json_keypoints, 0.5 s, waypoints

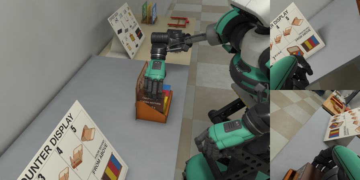R 449 -3 128, -2 5 -100, 33 94 5, 40, tips 15 18 124, 21 73 126, 4 74 126, -13 74 121, -27 70 109. L 363 366 171, 1 0 -100, -97 26 -1, 29, tips 16 -16 107, 16 -77 107, 6 -44 74, -10 -41 66, -21 -39 60. Base. Camera 626 794 683, -8 -83 -55, -99 10 -1
{"right": {"points": [450.9, -9.1, 247.3, 438.7, -31.0, 126.1, 458.9, 25.8, 128.9], "thumb": [14.5, 18.1, 124.4], "index": [21.0, 73.2, 125.6], "middle": [3.7, 73.5, 125.6], "ring": [-12.5, 73.7, 121.4], "little": [-27.2, 69.5, 109.1]}, "left": {"points": [362.0, 366.3, 291.1, 339.6, 372.7, 170.9, 386.9, 359.9, 171.4], "thumb": [15.9, -16.4, 106.7], "index": [16.1, -77.1, 107.3], "middle": [6.1, -43.7, 74.3], "ring": [-9.6, -40.5, 65.8], "little": [-21.0, -39.1, 59.6]}, "base": [0.0, 0.0, 0.000]}

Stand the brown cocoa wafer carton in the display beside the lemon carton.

{"right": {"points": [451.4, -0.6, 215.8, 439.4, -20.2, 95.8, 454.7, 22.6, 95.9], "thumb": [14.0, 38.3, 120.3], "index": [20.8, 61.8, 123.5], "middle": [4.1, 67.5, 124.3], "ring": [-12.2, 71.8, 121.6], "little": [-27.3, 69.9, 109.1]}, "left": {"points": [362.0, 366.0, 291.3, 339.6, 372.3, 171.1, 386.8, 359.6, 171.6], "thumb": [16.4, -16.9, 105.9], "index": [15.6, -76.8, 107.4], "middle": [6.1, -43.7, 74.4], "little": [-21.3, -39.1, 59.7]}}
